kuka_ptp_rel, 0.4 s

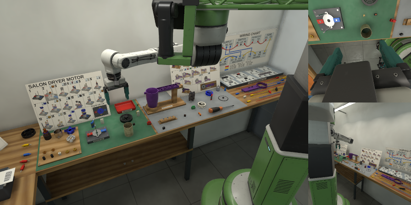R joints 69 71 -93 131 74 -99 111, 738 -76 241, 0 0 -100, -77 -64 0, 94. Torso joints 524. Base. Camera 361 748 793, 18 -82 -55, -98 -20 -3

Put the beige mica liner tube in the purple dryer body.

PTP_REL {A1 0.04, A2 0.01, A3 0.01, A4 0.06, A5 0.01, A6 -0.01, A7 0.02}
SET_base({forward 12.2, left 10.5, turn_left -4.43})
